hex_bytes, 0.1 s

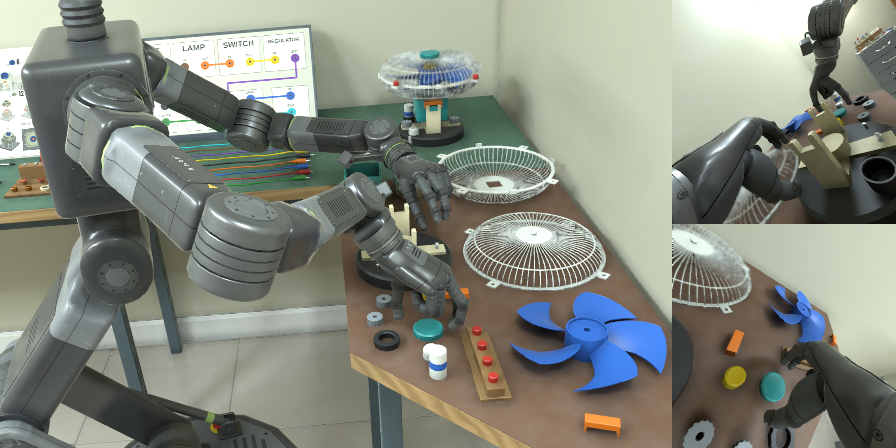R 93 655 907, 0 100 0, 95 0 -31, 72, tips 15 3 125, 24 90 125, 6 90 125, -10 40 66, -21 39 60. L 131 618 1156, 27 79 -56, -34 62 71, 58, tips 15 -10 125, 24 -84 126, 6 -83 126, -10 -40 66, -21 -39 60. Camera 688, -3 47 88, 100 7 0

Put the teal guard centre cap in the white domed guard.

80480381D8008008005458018158008007E88008007E8800800800800800800800800800800800800800639800800800800800800800800800800800800800800800
